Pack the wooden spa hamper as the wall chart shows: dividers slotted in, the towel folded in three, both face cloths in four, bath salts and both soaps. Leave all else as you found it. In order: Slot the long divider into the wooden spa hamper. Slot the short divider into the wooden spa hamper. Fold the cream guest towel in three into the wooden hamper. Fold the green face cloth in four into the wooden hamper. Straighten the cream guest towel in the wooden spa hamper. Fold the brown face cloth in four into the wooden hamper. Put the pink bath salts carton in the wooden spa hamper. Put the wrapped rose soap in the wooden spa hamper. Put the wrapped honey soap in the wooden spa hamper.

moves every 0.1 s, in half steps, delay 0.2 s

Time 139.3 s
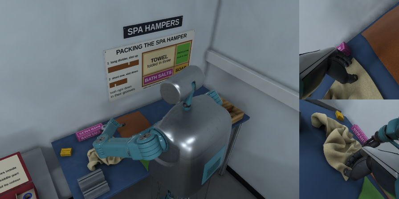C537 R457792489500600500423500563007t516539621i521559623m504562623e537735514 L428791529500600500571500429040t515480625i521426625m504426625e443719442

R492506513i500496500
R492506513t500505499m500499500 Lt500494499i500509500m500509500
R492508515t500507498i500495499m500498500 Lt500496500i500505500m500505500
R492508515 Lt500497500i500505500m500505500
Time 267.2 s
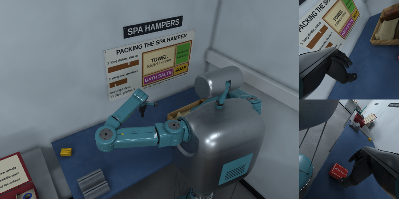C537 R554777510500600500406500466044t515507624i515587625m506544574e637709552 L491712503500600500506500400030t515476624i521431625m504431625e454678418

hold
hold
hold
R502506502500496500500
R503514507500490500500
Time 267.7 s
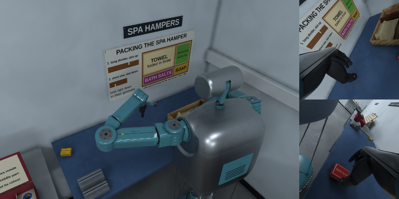C537 R553779510500600500406500466044t515507624i515587625m506544574e636709552 L491712503500600500506500400030t515476624i521431625m504431625e454678418

R505524511500486500500
R507534511500486500500
R505538509500490500500
R501536504500494500500
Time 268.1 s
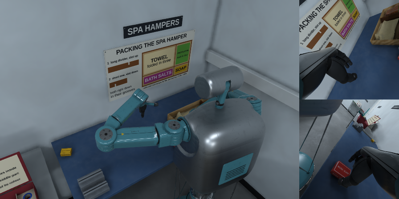C537 R554784511500600500409500458044t515507624i515587625m506544574e635708553 L491712503500600500506500400030t515476624i521431625m504431625e454678418

R500528500
R500518500t500502500i500497500
R500508500t500508500i500491500
Rt500512500i500488500
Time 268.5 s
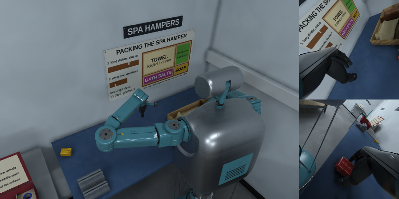C537 R554790512500600500410500456043t515507624i515586625m506544574e634710552 L491712503500600500506500400030t515476624i521431625m504431625e454678418

Rt500511500i500501500
Rt500509500
Rt500499500i500496500
Rt500500499i501488499m500500498
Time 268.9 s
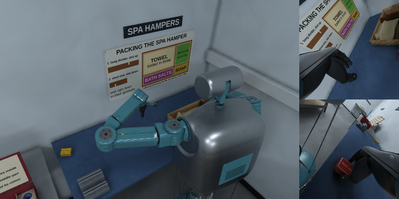C537 R554790512500600500410500456029t515519625i515582625m506544574e634711552 L491712503500600500506500400030t515476624i521431625m504431625e454678418

Rt500505498i501484498m500500497
Rt501509499i501490499m500500497
R500490500t501512499i501491499m500500497
R500476500m500500497
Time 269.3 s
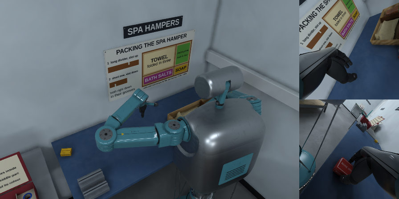C537 R554790512500600500410500456028t515516624i515575625m506544572e634711552 L491712503500600500506500400030t515476624i521431625m504431625e454678418

R500452500i501490498m500500497
R499436504m500500497
R504430515498508500500
R510436530498518500500t501510499m500500497
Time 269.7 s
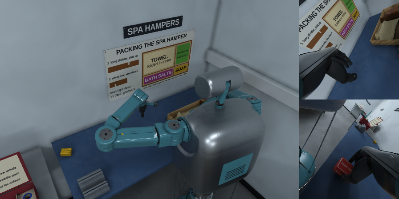C537 R555781512500600500410500456027t515517624i515576625m506544568e635706553 L491712503500600500506500400030t515476624i521431625m504431625e454678418

R522450560500536500500e556472506
R532464589500552500500t501510498m500500497
R537474608500562500500
R540480615500566500500
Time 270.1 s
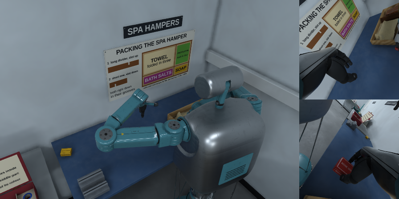C537 R559770524500600500402500479027t516517625i515575625m506544565e647700555 L491712503500600500506500400030t515476624i521431625m504431625e454678418

R540480617500568500500m500501499
R540480617500570498500
R540478619502570498500
R540480619502570500500e529488494
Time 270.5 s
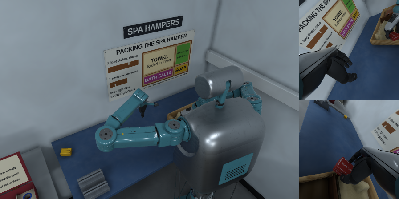C537 R568765549500600499404500529028t516517624i515575625m506545563e661699551 L491712503500600500506500400030t515476624i521431625m504431625e454678418

R542480617502570500500
R544480615502568500500
R553484598500568500500
R568490578500570500500
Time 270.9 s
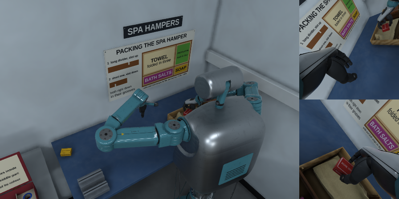C537 R577761574500600500431500572028t516517624i515575625m506545563e666698550 L491712503500600500506500400030t515476624i521431625m504431625e454678418

R590498547502572498500
R610506520502572498500e546498478
R621512503500572500500e552496473
R624514497500572500500e551496471
